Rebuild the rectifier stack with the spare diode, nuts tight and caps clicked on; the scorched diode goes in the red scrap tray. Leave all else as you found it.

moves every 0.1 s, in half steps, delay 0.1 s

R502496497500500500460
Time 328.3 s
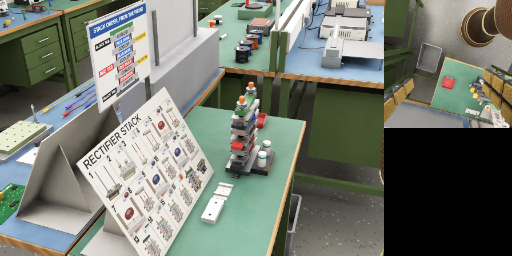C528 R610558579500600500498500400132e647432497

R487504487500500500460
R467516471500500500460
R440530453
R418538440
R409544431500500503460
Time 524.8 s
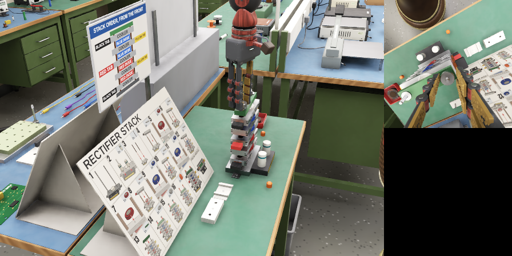C528 R531615504501600500443500418035e594462484

R503498500500442500500
R501498498500486500500
R501498498500538500500
R502498497500578500500
R502498497500598500500
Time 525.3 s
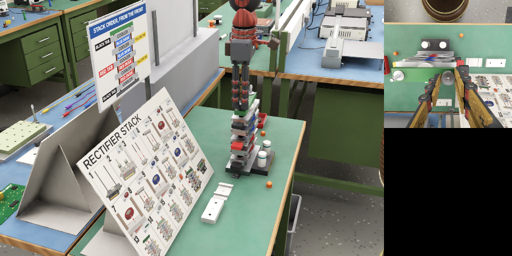C528 R532615504501600500463501407028e593462484

R502498497500602500500
R501498498502602501500
R501498498502600501500
R501498498502600501500
R501498498500600500500
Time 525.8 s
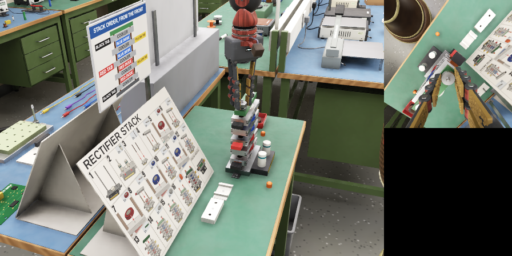C528 R532615504501600500402501482027e593462484

R501498498500600500500
R501498498500600500500
R501498498500602500500
R501498498500602500500
R501498498502602501500
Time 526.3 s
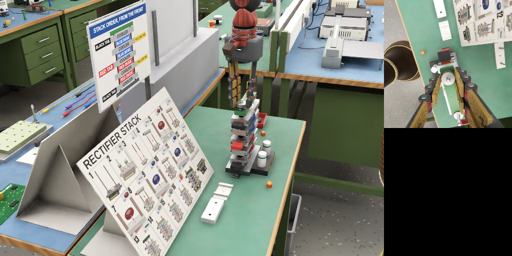C528 R532615504501600500426501567028e593462484

R501498498502602501500
R504496498500602500500
R504496498500598500500
R501496498500562500500
R503498500500524500500
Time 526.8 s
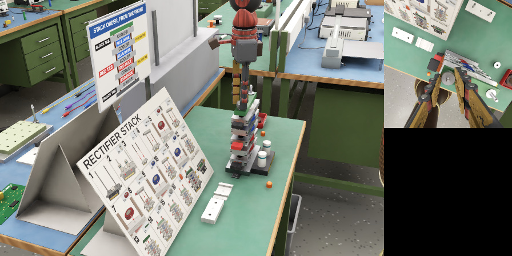C528 R531615504500600500498500600028e593462484

hold
hold
R504498498500502500515
hold
hold
hold
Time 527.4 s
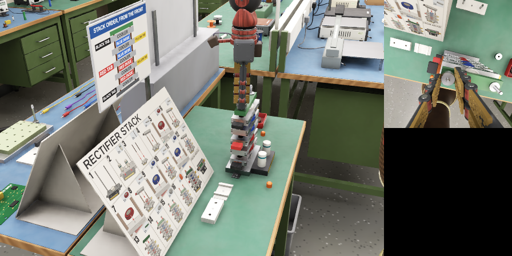C528 R531615504500600500508500600029e593462484

hold
hold
hold
hold
R501482498
